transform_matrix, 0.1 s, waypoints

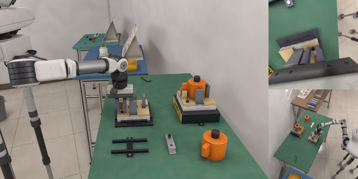R 695 -46 57, 0 1 -100, -100 -9 0, 19. Base. Camera 865 -930 559, -11 91 -41, 99 10 -4
matrix: 0.089 -0.996 -0.001 0.695 -0.996 -0.089 0.005 -0.046 -0.005 0.001 -1.000 0.057; gripper: 0.019
base: 0.000 0.000 0.000

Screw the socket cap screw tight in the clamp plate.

matrix: 0.738 -0.675 -0.005 0.696 -0.675 -0.738 0.002 -0.047 -0.005 0.001 -1.000 0.056
